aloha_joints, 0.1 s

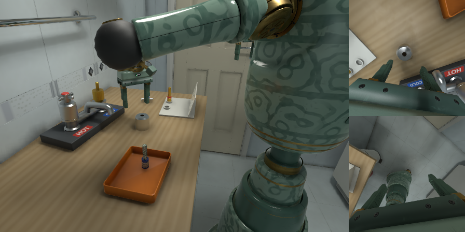R joints 93 54 -88 117 -127 111 -153, 414 -232 204, 0 0 -100, 0 -100 0, 110. L joints 47 74 -54 113 107 -103 -113, 385 389 101, 0 1 -100, 2 100 1, 72. Torso joints 391. Base. Camera -266 698 409, 72 -53 -45, -58 -81 3
[0.824, 1.285, -0.950, 1.974, 1.860, -1.795, -1.968, 0.66, 1.619, 0.935, -1.530, 2.037, -2.212, 1.942, -2.672, 1.00, 0.391, 0.000, 0.000, 0.000]

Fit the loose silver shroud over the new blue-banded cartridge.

[0.765, 1.294, -0.969, 2.021, 1.783, -1.722, -1.927, 0.66, 1.620, 0.934, -1.531, 2.037, -2.212, 1.942, -2.671, 1.00, 0.391, 0.000, 0.000, 0.000]
